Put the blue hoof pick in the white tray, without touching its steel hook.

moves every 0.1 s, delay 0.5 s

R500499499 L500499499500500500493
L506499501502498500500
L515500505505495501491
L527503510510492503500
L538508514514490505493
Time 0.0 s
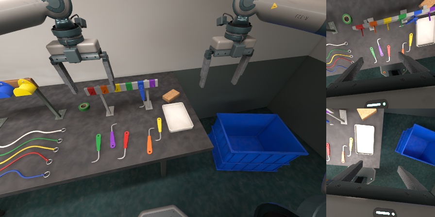C545 R560576356500600500599500513128e632521312 L439575347500600500599500514128e371521298

L543515516518489506500
L544520516521490507494
L541524515523491508500
L538526514524493508493
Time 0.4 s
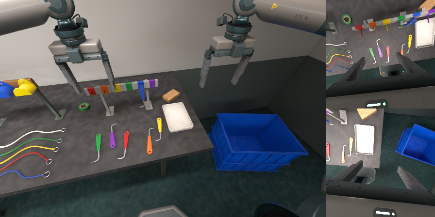C545 R561576356500600500599500513128e632521312 L442575348499600503599500516114e372521299

L534527512525495508500e542501526
L531528512525497509493e544502526
L528526511525498509500
L526525511525500509494
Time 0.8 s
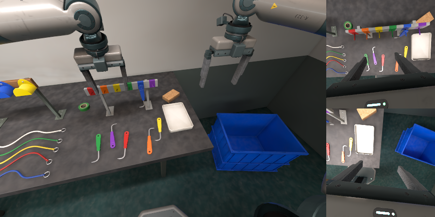C545 R560576356500600500599500513128e632521312 L455580353491597521596503528101e381519305

L524523511525501509500
L522522511525502508493
L520520511525503508500
L518518512525504507493
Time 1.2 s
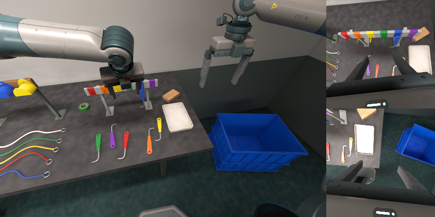C545 R560576356500600500599500513128e632521312 L465589358480587545594504535087e394518313

L516517513525505507500e543523516
L513515515525507506493
L509514517525508506500
L505512519524509505494
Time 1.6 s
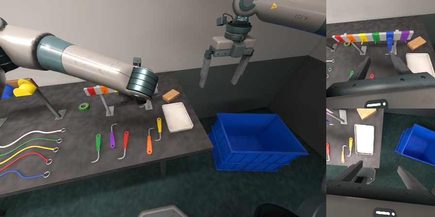C545 R560576356500600500599500513128e632521312 L473597362473570567594503535074e409522321

L501510518520508504500
L498507516516507503500e507513504
L498504511511505502500
R499499498
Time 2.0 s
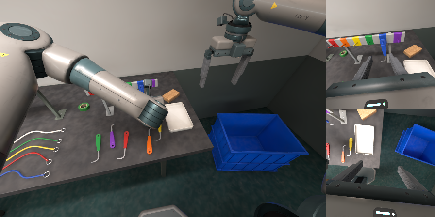C545 R560576356500600500599500513128e632521312 L478602366473547584595500530060e423529326

hold
hold
hold
hold
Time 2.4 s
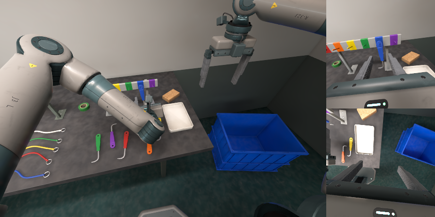C545 R560576356500600500599500513128e632521312 L479606372479527594598499522054e428536328

hold
hold
L498498498
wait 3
L499499500500500500494
L498500506501500500500
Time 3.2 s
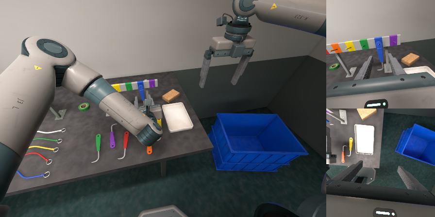C545 R560576356500600500599500513128e632521312 L479607374481523595598499520054e429537328

L496502513502500500492
L495503518
L495503520502500500495e496501500
L495503519502500500500e498500500
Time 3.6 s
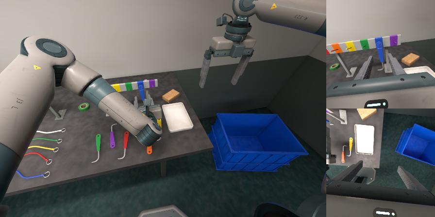C545 R560576356500600500599500513128e632521312 L478606373481523595598499520054e429537328

L496502517502501500494
L496502515
L496501512
L497501508
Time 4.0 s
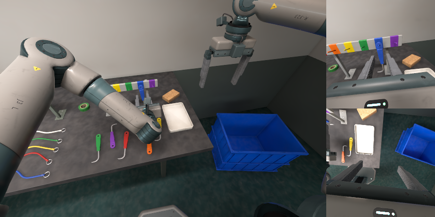C545 R560576356500600500599500513128e632521312 L478607378480522596598498520037e428538328

hold
hold
L499499499500500500469
hold
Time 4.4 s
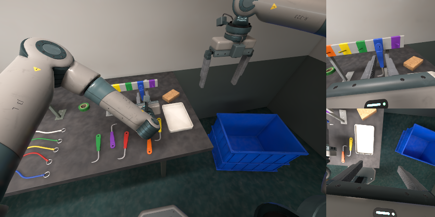C545 R560576356500600500599500513128e632521312 L477608383481520596598498520031e427538328

hold
hold
hold
hold
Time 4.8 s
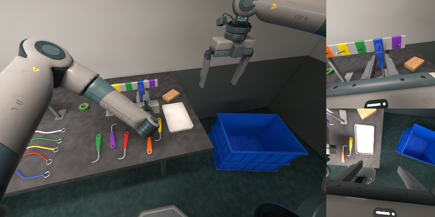C545 R560576356500600500599500513128e632521312 L476609385481520596598498520031e427538328

L502496489
L504493479e506497500
L507491471497500499500e504493500
L510492468492500498500e502490499
L513494472486499497500e497486498
L517498477480500496500e494484496
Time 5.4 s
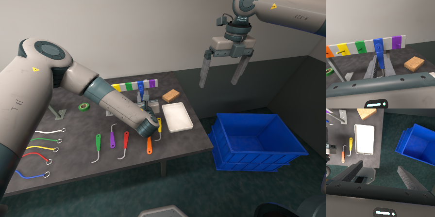C545 R560576356500600500599500513128e632521312 L476609385481520596598498520021e427538328

L520501483477500495500e493482495
L523503488475500494500
L525505492474500494500
L527506496474501494500
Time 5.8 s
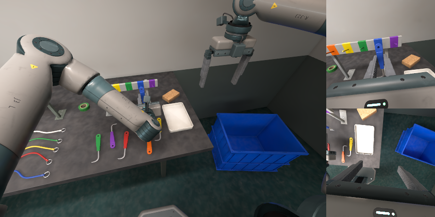C545 R560576356500600500599500513128e632521312 L479606376481527595598498520021e427535328

L528507499474501494500
L529507500474501494500e502497500
L530508502474501493500e504499501
L530509502474501493500
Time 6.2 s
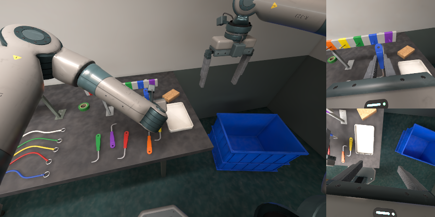C545 R560576356500600500599500513128e632521312 L486607371483551584598499521021e425530326

L530511504474501493500
L529512504474501493500
L529513505474500494500
L528514505475500494500
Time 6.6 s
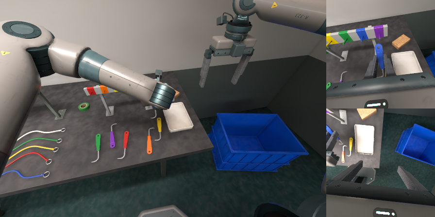C545 R560576356500600500599500513128e632521312 L494609371485571569598500521021e425528326

L528516505475500494500
L527518505475501493500
L525521505475501493500
L523524505475501494500
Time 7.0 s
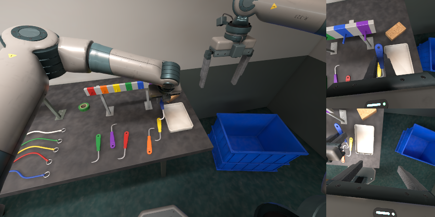C545 R560576356500600500599500513128e632521312 L503614373491589545598500520021e428531327

L520527504476500494500
L517529502477500495500
L512528500482500496500
L507525498488500497500
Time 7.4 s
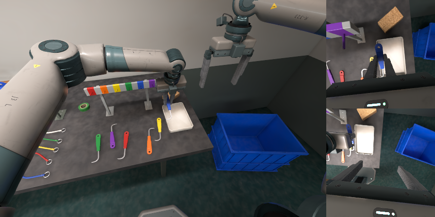C545 R560576356500600500599500513128e632521312 L512619374496598518598500520021e436539329

L503517498494500498500
L500509498
hold
hold
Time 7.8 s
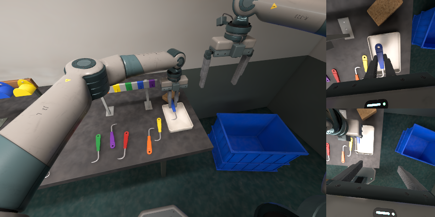C545 R560576356500600500599500513128e632521312 L518628376501600491598501520021e449551329

hold
L499510498
L499520498
L498527498e510515499
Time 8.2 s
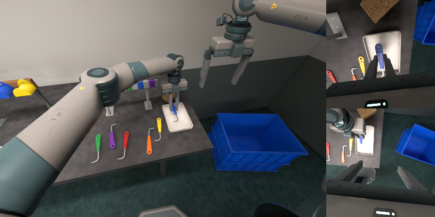C545 R560576356500600500599500513128e632521312 L520634376503598483598500520021e456557328

L498525498
L499519498
L499513498
hold
L499502499
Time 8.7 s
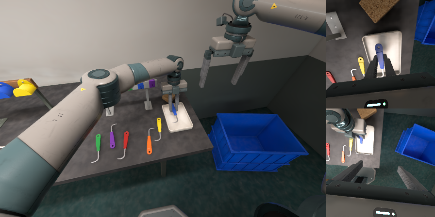C545 R560576356500600500599500513128e632521312 L520636376503598483598500520021e456559328

hold
hold
L499500499500500500517
hold
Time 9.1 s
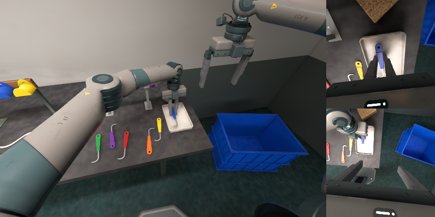C545 R560576356500600500599500513128e632521312 L520644375503598483598500520021e457563328

hold
hold
L499499498
L499493498
L499485498
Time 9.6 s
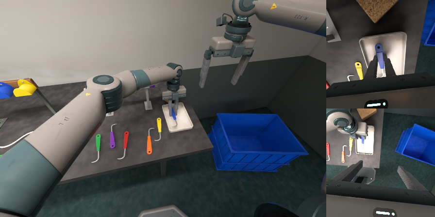C545 R560576356500600500599500513128e632521312 L520644376503598483598500520029e458563328

L499470498
L499457498
L498445495
L496440492e489466503
L493440486e485464503
L491446482499501500532
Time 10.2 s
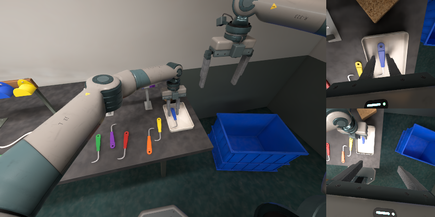C545 R560576356500600500599500513128e632521312 L520643376503598483598500520038e457562328

L491458482
L493470484
L495483489
hold
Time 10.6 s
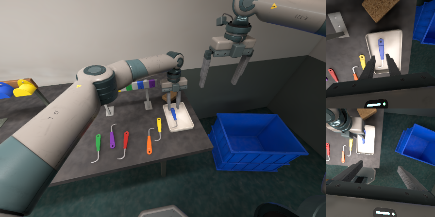C545 R560576356500600500599500513128e632521312 L519628375503599483598500520038e454554329

hold
hold
hold
hold
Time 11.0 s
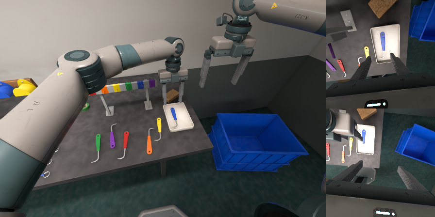C545 R560576356500600500599500513128e632521312 L517613370503599483598500519070e447544329

hold
hold
hold
hold
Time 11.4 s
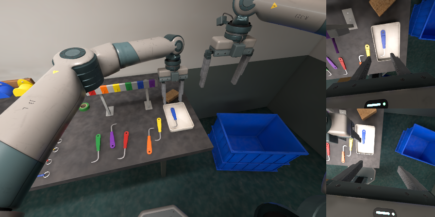C545 R560576356500600500599500513128e632521312 L516612369503598482598500519070e446543329

hold
hold
hold
hold
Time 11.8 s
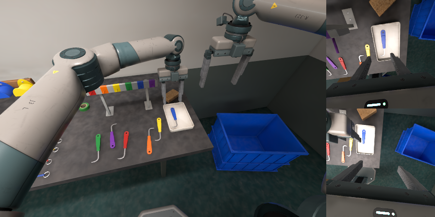C545 R560576356500600500599500513128e632521312 L516612369503598482598500519070e446543329

hold
hold
hold
hold
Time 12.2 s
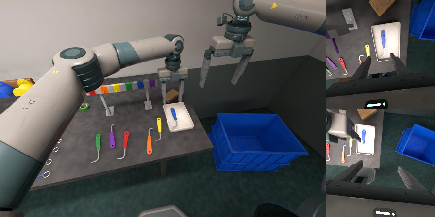C545 R560576356500600500599500513128e632521312 L516612369503598482598500519070e446543329

done
